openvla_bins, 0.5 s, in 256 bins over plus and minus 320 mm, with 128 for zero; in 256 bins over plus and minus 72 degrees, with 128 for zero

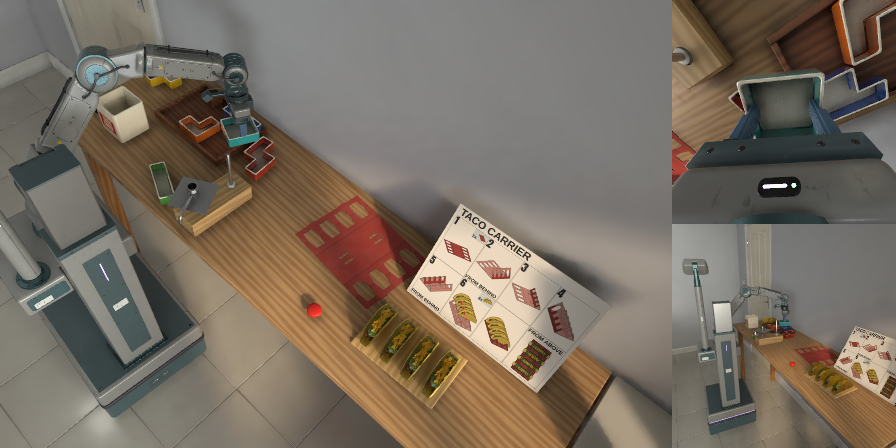R -301 -299 1670, -8 59 80, -38 -76 53, 70. Base. Camera 1300, 7 -60 -80

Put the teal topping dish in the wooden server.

128 128 128 128 128 128 175 131 128 128
